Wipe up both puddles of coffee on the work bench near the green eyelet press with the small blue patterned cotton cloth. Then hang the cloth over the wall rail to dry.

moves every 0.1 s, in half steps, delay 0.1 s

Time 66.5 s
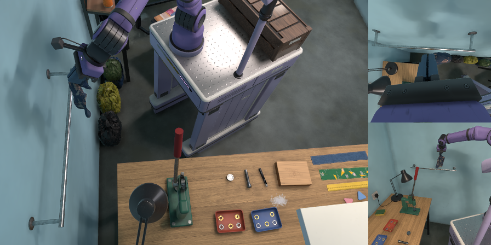C563 R430687375437574479468500595002e508639479

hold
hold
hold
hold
R489498501
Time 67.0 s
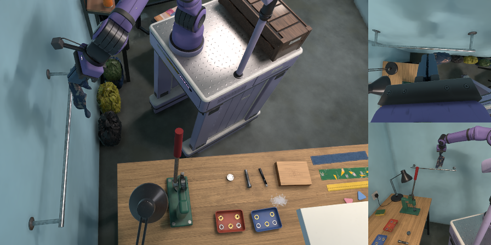C563 R430687375437574479468500595002e508639479

R473500498
R449502496e482512478
R432500495
R421500492
R421504492
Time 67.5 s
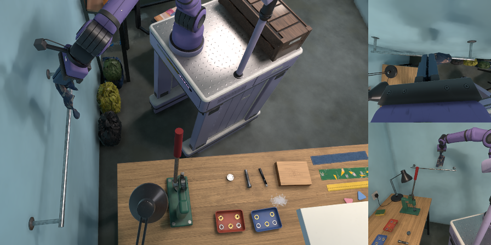C563 R415688374437575479468500595002e501643473

R437518495
R457534497
R479550500
R496562501
R502566501
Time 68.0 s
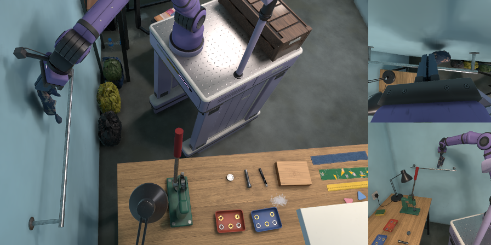C563 R404700372437575479468500595002e495647468

R504568501
R504568501
R502566501
R501564503
R504566501
